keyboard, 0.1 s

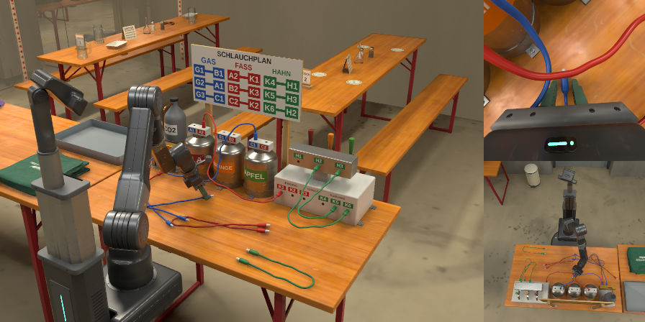R -159 1081 1932, 40 90 14, 32 1 -95, 28. Base. Camera 1099, 0 43 90, 100 1 0

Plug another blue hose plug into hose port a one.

> f1 x28
